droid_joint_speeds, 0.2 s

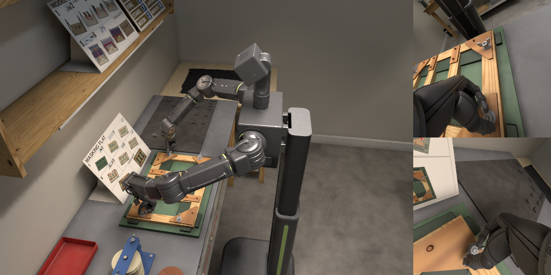R joints 83 34 -121 77 76 -64 129, 546 -241 55, -8 33 -94, 23 -91 -34, 13, tips 20 4 105, 17 31 92, 4 29 64, -8 28 56, -16 29 50. L joints 75 30 -107 65 105 -69 -115, 530 203 55, 29 19 -94, 78 53 34, 13, tips 8 -5 105, 17 -31 93, 4 -29 64, -7 -28 57, -17 -29 51. Torso joints 862. Base. Camera 33 1146 1243, 17 -78 -60, -98 -18 -3

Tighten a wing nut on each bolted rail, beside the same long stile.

[0.04, 0.06, -0.01, 0.06, -0.13, 0.17, -0.62, 0.82, -0.022, 0.008, 0.000, 0.000, 0.007, 0.007, 0.000, 0.000, 0.000, 0.000, 0.000, 0.000, 0.000, 0.000, 0.000, 0.02, 0.03, 0.01, 0.03, 0.05, 0.19, 0.69, 1.00, 0.000, 0.000, 0.000, 0.000, 0.000, 0.000, 0.000, 0.000, 0.000, 0.000, 0.000, 0.000, 0.000, 0.000, 0.000, 0.000, 0.000, 0.000, 0.00]
